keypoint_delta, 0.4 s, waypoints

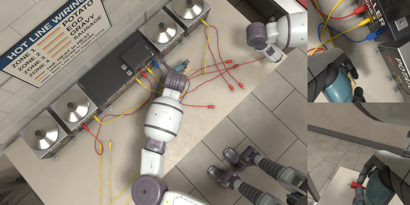R 584 1212 470, 24 93 27, 67 4 -74, 1, tips 25 42 133, 28 70 136, 9 56 78. L 134 1174 400, 55 45 71, 40 -88 25, 12, tips 24 -36 133, 26 -81 135, 8 -55 93. Base. Camera 1260, -2 98 17, 100 2 0

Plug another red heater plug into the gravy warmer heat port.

R496496521457499511459500530t502517491i502482489m500499500 L500500500502496501499504499t500500500i500500500m500499500 B500500500
